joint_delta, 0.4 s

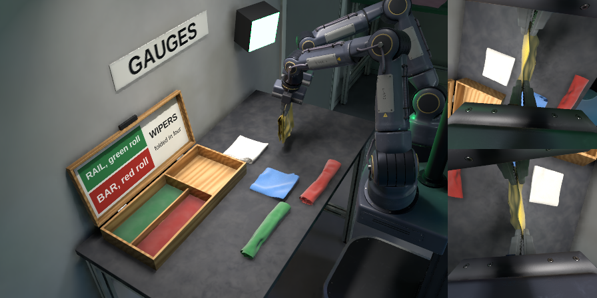R joints -3 35 21 87 -30 58 -70, 530 -81 208, 15 16 -97, 96 23 19, 4. L joints -65 51 -61 90 29 55 -75, 506 21 206, 21 -6 -97, -95 -25 -19, 3. Torso joints 492. Base. Camera -94 1193 1068, 48 -63 -62, -82 -56 -7

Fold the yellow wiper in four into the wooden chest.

R417522461468468479657496 L585459535470471481361497 B500500500
